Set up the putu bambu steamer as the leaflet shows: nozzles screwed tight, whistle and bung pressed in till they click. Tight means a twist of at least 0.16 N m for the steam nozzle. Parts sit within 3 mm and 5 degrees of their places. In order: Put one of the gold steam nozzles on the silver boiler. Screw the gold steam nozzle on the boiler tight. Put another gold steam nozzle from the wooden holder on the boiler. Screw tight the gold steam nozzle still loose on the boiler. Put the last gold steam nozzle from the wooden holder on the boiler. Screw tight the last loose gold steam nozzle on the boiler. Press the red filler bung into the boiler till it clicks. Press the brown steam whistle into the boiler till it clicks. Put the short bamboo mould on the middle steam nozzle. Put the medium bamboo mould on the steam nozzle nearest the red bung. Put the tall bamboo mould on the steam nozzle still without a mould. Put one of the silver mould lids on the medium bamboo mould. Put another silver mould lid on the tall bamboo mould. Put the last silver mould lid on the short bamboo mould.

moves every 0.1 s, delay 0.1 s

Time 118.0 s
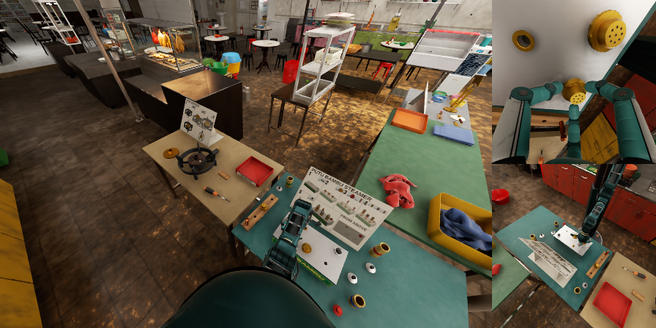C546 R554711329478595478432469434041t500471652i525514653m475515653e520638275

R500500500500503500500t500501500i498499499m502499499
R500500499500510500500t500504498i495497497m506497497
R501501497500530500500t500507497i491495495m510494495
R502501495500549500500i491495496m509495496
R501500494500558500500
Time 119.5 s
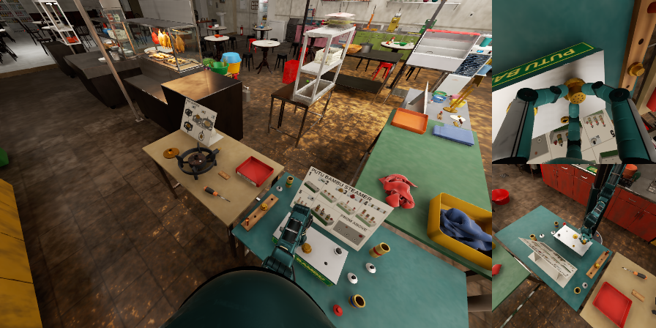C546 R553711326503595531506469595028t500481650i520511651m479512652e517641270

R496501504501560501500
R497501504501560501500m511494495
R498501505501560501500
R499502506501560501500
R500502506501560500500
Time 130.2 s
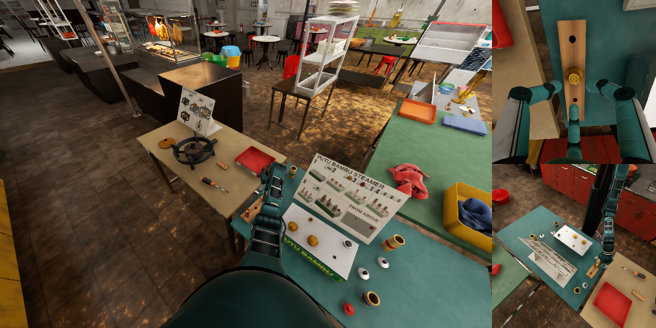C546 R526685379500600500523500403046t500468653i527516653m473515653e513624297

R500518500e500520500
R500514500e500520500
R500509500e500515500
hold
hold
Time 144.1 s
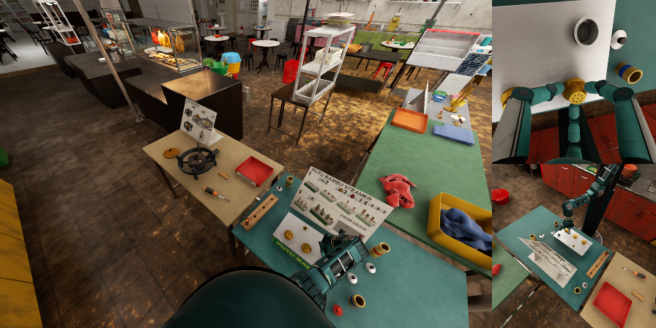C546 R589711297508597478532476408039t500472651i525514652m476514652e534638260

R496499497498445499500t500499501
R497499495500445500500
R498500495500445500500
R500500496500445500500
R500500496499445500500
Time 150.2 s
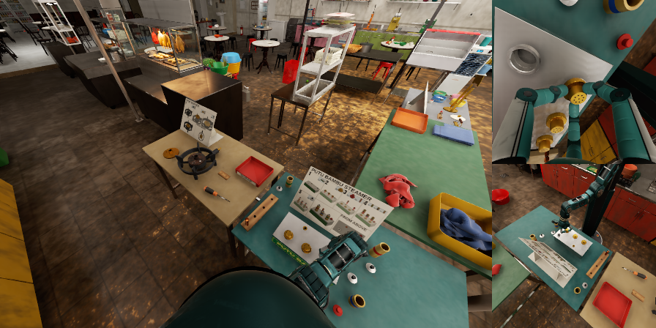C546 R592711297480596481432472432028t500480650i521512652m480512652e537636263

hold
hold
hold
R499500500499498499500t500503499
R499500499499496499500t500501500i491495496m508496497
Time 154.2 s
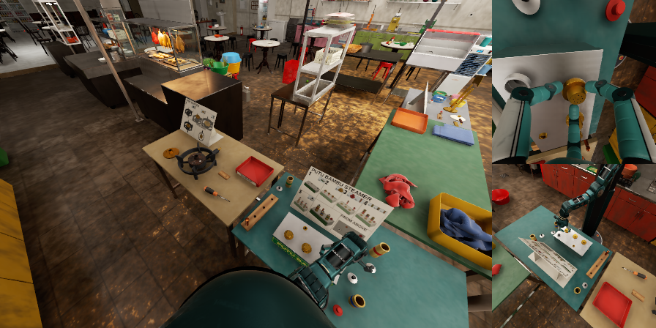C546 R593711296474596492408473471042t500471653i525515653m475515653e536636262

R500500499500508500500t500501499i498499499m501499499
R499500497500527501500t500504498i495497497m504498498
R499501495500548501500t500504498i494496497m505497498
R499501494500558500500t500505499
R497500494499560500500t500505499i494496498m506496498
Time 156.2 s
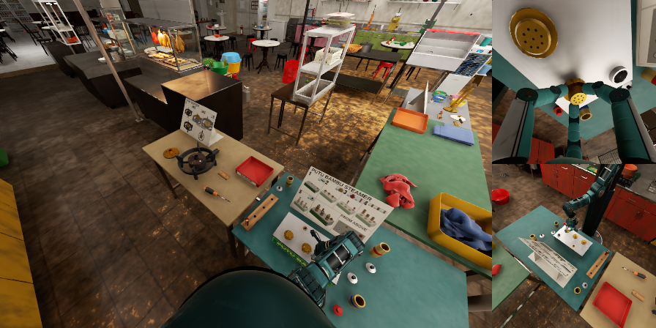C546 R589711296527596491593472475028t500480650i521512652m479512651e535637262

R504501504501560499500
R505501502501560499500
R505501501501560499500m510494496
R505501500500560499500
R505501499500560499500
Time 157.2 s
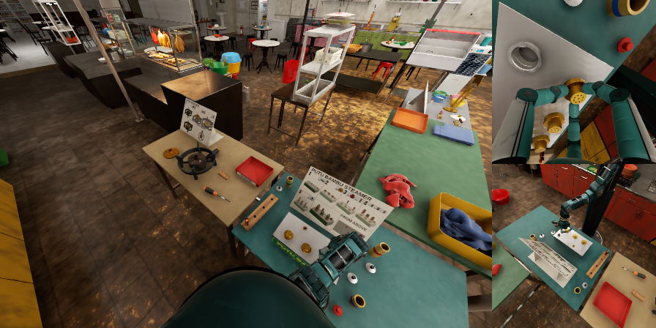C546 R592711297480596481434472430028t500481650i521512652m480512651e537636263

hold
R500500500500500500500
hold
hold
hold
R499500500499499499500i490494495m508495496
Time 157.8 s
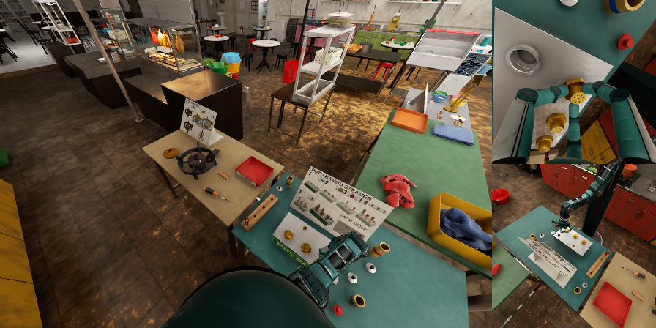C546 R592711297480596482432473431028t500481650i521512652m480512651e537636263

R499501500499497499500t500501500i496498499m504498499
R499501500499491500500t500499500i501500500m499500500
R498501500499483500500
R496501501499466500500t500497500i501501500m498501500
R495501501500450500500i502501500m498501500
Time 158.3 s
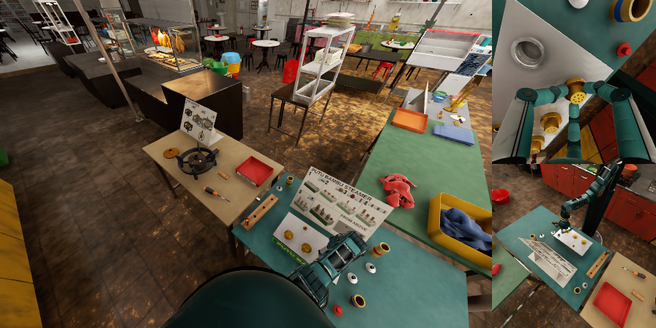C546 R592711298484596477446472420030t500480650i523513653m479512652e537636263

R494501501500442500500t500497501m498501500
R495501500500440500500t500497501i501501499
R496501499500440500500t500497501
R496500498501440500500
R496500497501441500500
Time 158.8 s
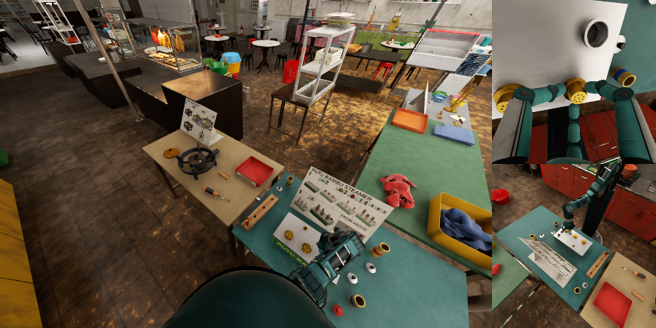C546 R590711297512596475543472414036t500476650i525514652m477513652e536636263

R497500496500441500500
R498500496499442500500t500499500m499500500
R499500496499442500500t500498501
R500500495500441500500t500497502i500500501m499501501
R501500495500441501500t500497502
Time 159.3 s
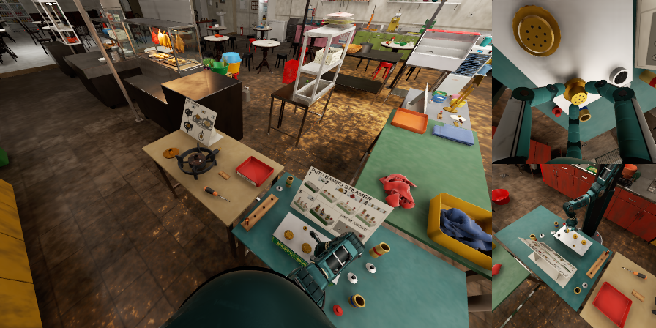C546 R589711296528596499596472499038t500475651i525514652m476514652e534637262

R503499496499442500500t500497501
R504499496499442500500m499500500
R504500497499441500500
R504500498500441500500
R504500499500441500500
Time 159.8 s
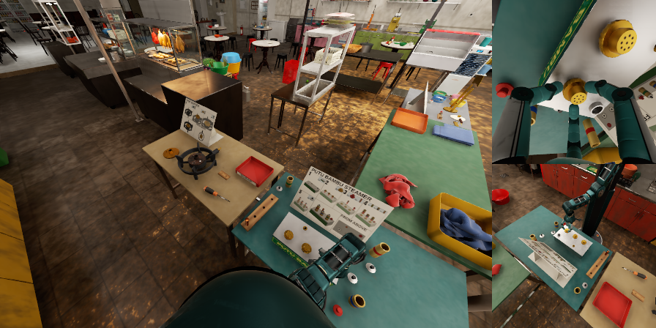C546 R590711294514596524546472584041t500471652i525514653m475514653e535637261

R504500500500442500500
R504500501499441500500
R505500501499441499500
R504500503500441499500
R503500504500442500500
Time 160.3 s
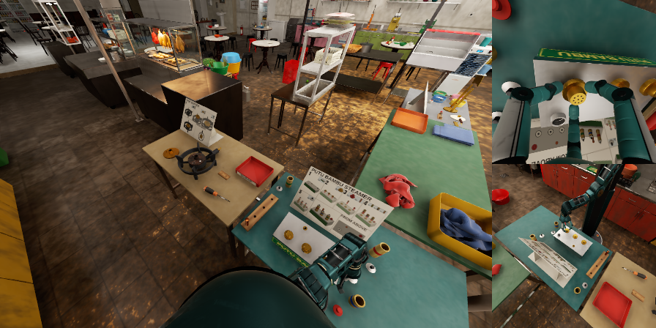C546 R592711294484596523446472580041t500471652i525514653m475515653e536637262

R502500505500442500500
R502500505501442499500
R501500505501441499500
R500499504500445499500
R500499502500466499500
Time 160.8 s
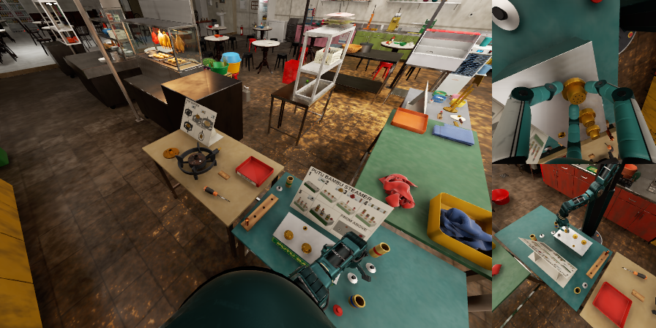C546 R592711296472596497405472490041t500471652i525514653m475515653e537636262

R500500500500488500500
hold
hold
Rt500502500i497498500m502499500
R500500500500502500500t500505500i495497500m504497500
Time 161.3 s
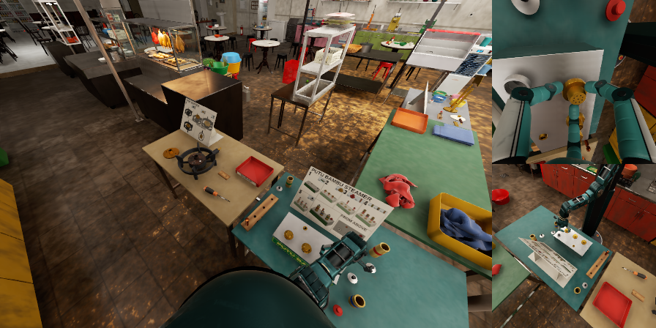C546 R593711296473596492408472471041t500471652i525514653m475515653e537636263

R500500500500504500500
R500500499500508500500t500502500i499499500m502499500
R499500497500527500500t500502499i495497498m504498498
R499500495500548500500t500505497i491495495m508496496
R498501494500558500500t500507497i490494495m508495496
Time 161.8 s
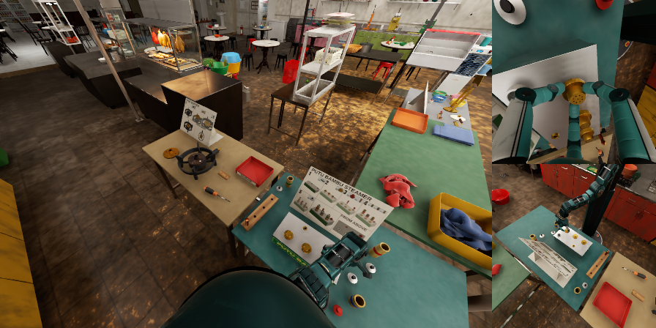C546 R592711296472596500404472499033t500474652i521512653m478512652e537636262

R498500495500559500500i492495496
R497500495500559500500i491495496m509495496
R496500496499560500500t500507497i490494495m510494495
R495500497499560501500t500508497i489494495m511493495
R494500498500560501500
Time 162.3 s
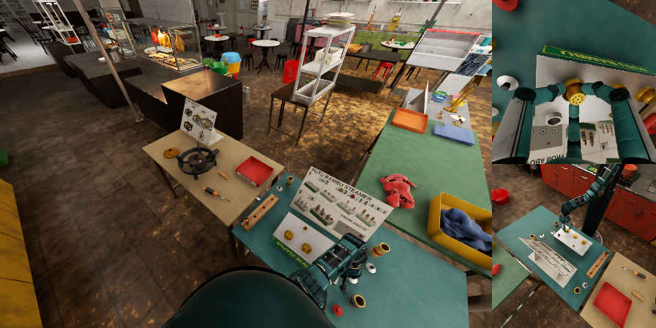C546 R591711294488596525455473585031t500476651i520512652m479512652e535637261

R494500499500560501500t500506498
R494500500500559501500
R494500502500559501500
R495500502501559500500
R496500503501559500500
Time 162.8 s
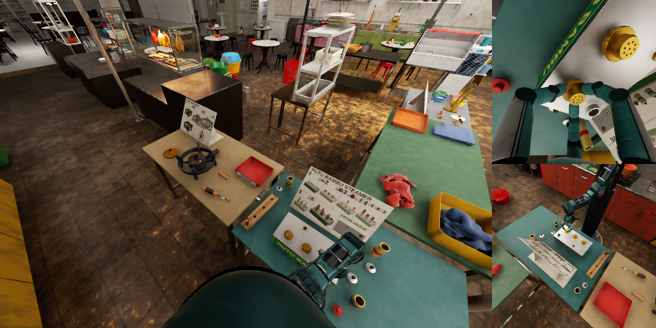C546 R589711294517596522556472578030t500477651i520511652m479512652e534637261

R496500504501560501500
R498500505501560501500
R499500505501560500500
R500500505501560500500
R501500505501560500500
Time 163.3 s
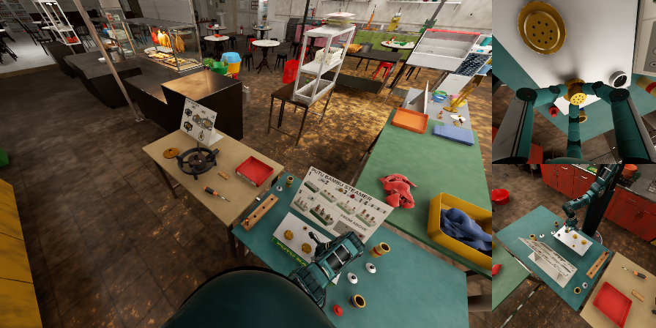C546 R589712296527596495595472485029t500479650i521512652m479512652e535637262

R503500505501560500500
R504500504501560499500
R504500503501560499500
R505500502500560499500
R505500500500560499500
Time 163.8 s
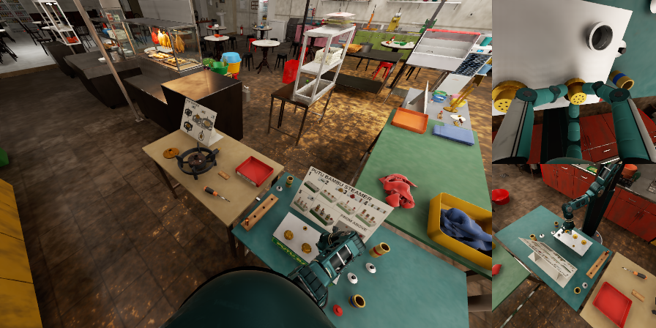C546 R590712298507596473530472409029t500480650i521512652m480512652e536636263

R505500499500560498500
R505501497500560498500
R504501497500556499500
R502500498500536499500
hold
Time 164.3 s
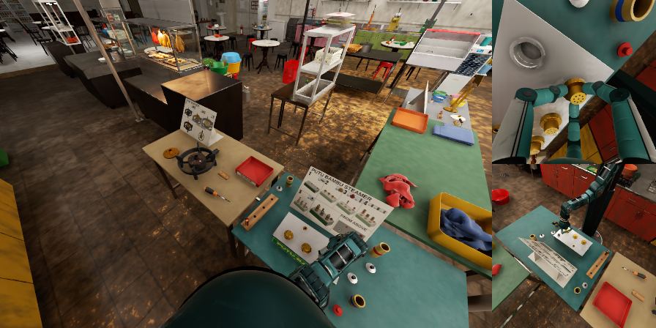C546 R592712297480596480437472428029t500480650i521512652m480512652e537635263

hold
R500500500499500499500
hold
hold
R498500499503499497500
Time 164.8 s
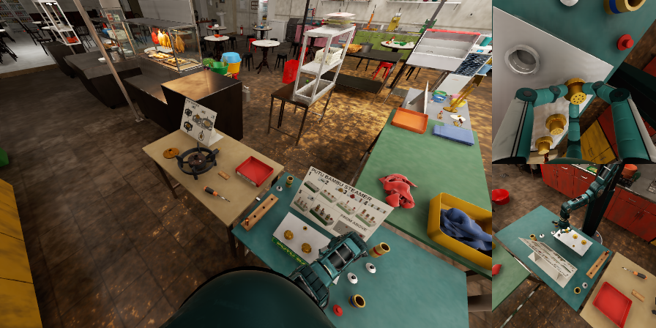C546 R592712297480596481433472431029t500480650i521512652m480512652e537636263

R497500498506495494500t500501500i491495496m507496497
R495499496510479492500t500497502i497499499m501499500
R494498495512461492500t500493503i502501500m497502501
R495498495513453493500t500493502
R499499496512451496500t500495501i503502500
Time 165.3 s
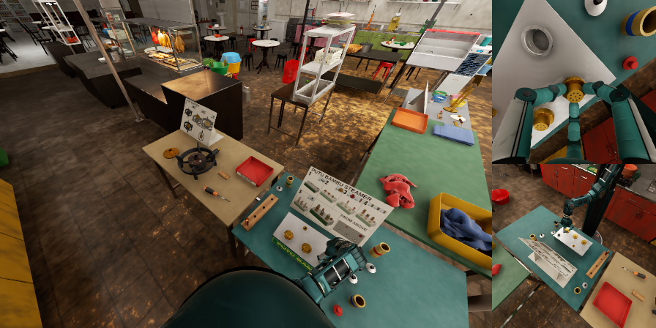C546 R590711296495600492462490408032t500476652i522513652m479512652e529641256

R502499499507451498500t500498500
R503499501503451500500i501500500
R503500501501452500500t500501500
R502499500500452500500
R500499500500452500500
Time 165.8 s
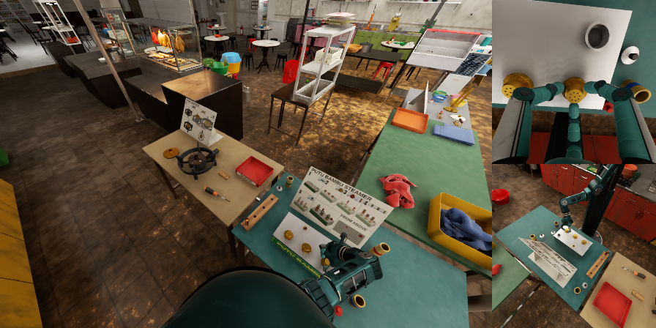C546 R590711296500600500549500413037t500473652i524514652m477513652e538637255

R500499500500455501500
R500499500500471501500
hold
hold
hold
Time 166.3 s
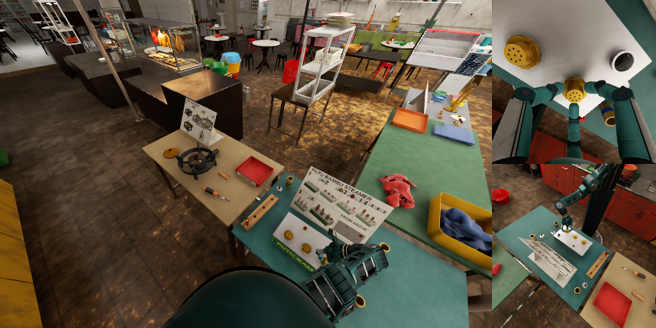C546 R590711296500600500586500449037t500473652i524514652m477513652e550627262

Rt500502500i498499500m502499500
R500500500500501500500t500505500i493496500m504498500
R501501500500502500500i492495500
R500501500500502500500t500505500i496498500m504498500
R499500500499504500500t500505500i501501500m504498500
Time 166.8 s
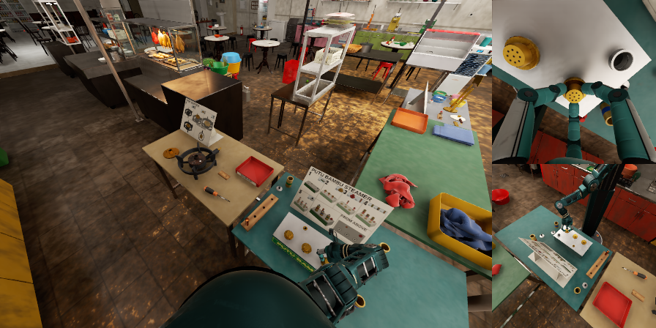C546 R591711296500600500585500448029t500477652i519511653m480512653e551627262

R499500500499509500500t500504498i494497497m506497497
R500500500500524500500t500510495i484491492m514492493
R501500499500538499500t500512493i480488489m517490490
R500500499500545499500t500512494i481489490
R500500499501547500500t500513494i479488489m519490490
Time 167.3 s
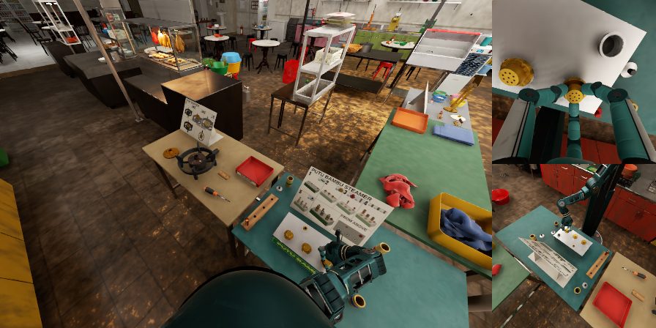C546 R590711296500600499557499418025t500480652i519511652m482511652e544633258

R500499499501547500500t500515493i477487487m521489488
R500499499500547500500t500517492i475486485m523488486
R499500499500548499500
R499499499500548499500
R499499499500547499500i476486486m523488487
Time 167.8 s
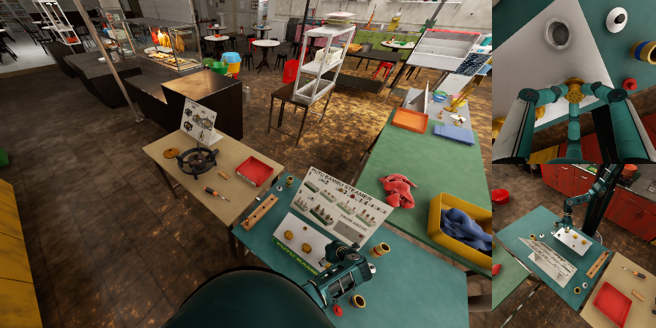C546 R591711296499600500474500404025t500480651i519511652m482510652e528642252

R499499499500544500500
R500499499500529499500m521489487
hold
hold
Rt500518491i475486485m521489488
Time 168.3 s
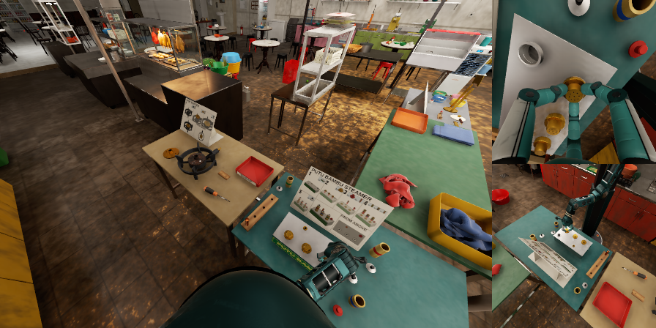C546 R591711296500600500431500428025t500479652i519511652m483510651e521645251

Rt500514493i481489489m516492491
Rt500505498i493496497m506497497
Rt500499500i501500500m499500500
Rt500499500
Rt500498500i502501500m499501500
Rt500498500i502501500m499501500
Rt500495500i505503500m496503500
Rt500495500i504502500m495503500
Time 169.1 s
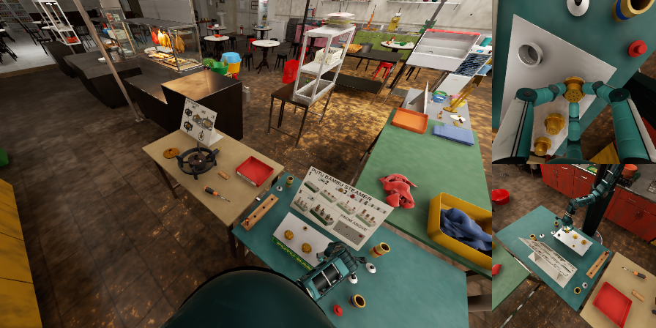C546 R591711296500600500430500428031t500476652i521512653m480511652e521645252

hold
hold
hold
R500499500m499500501
hold
hold
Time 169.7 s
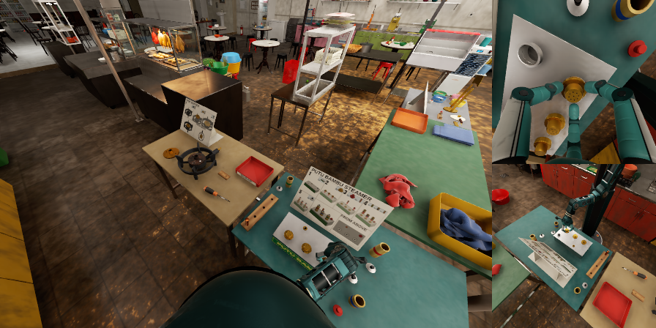C546 R591711296500600500430500428040t500471652i525514653m475514652e521645252

hold
R499489499t500501500i498499500m502499500
R500480495500499499500t500505498i493496497m507496497
R502481479501495496500t500502500i498499500m502499500
R504489462502491493500t500503499i496498498m505497498
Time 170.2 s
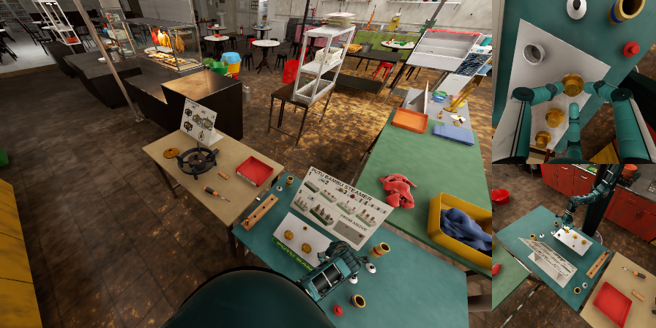C546 R591705294502600500431501427034t500474652i521512651m478512652e520645251

R505501453502489491500t500507498i491495497m509495497
R505511451501488490500t500501500i499500500m501499500
R505519452500489490500t500498501i504502502m496502502
R505523454498490490500t500496502
R505526458496491490500
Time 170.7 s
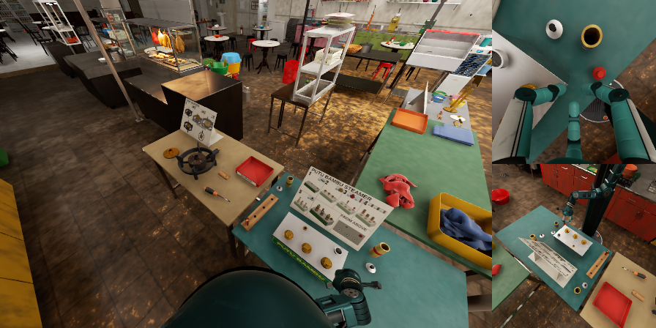C546 R594709270518598505448513416030t500475652i520512652m480511652e510648242

R505529463496492491500
R503527474497494494500
R502521486498497496500
R500512495
R500505499
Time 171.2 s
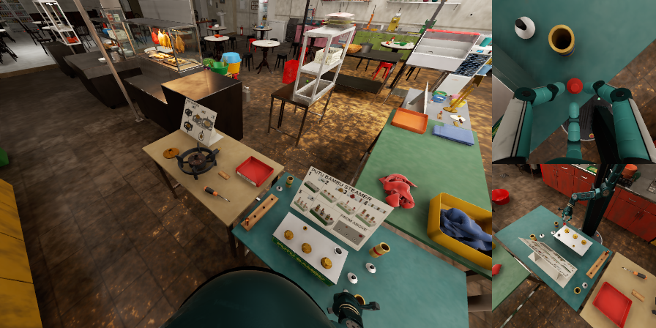C546 R596722255529596503459515410035t500474652i522513652m478513653e509648239

hold
hold
hold
R501508500t500503500i498499500m503498500
R501517500t500502499i497498499m503498499
R501521500t500507497i491495496m510494496
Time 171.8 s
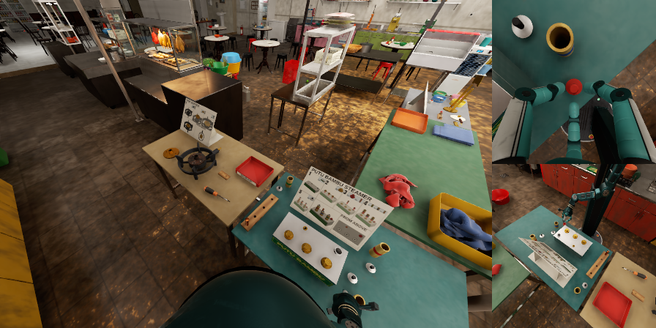C546 R596724255529596503459515410034t500475652i522513652m478513653e510648239

R501519500t500501500i499499500m502499500
R500512500t500505499i494497498m506496498
Rt500498502i503501502m496502502
Rt500502500i497499500m502499499
Rt500498502i503502502m496502502
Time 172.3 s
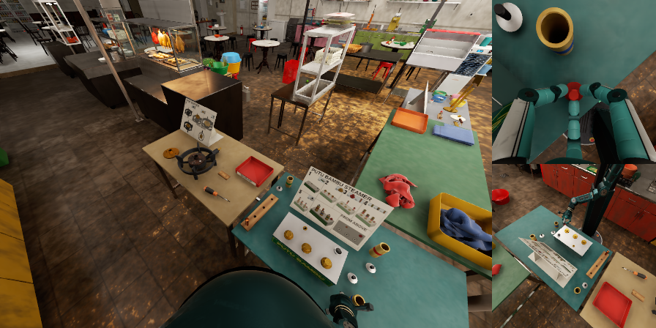C546 R596732255529596502459515410021t500480651i516509651m485509651e514648239

Rt500501501i500500501m501500501
Rt500504500i498499501m502499501
Rt500506499i496498500m504498500
Rt500505500i496498500m504497500
Rt500502500i496497500m504498500
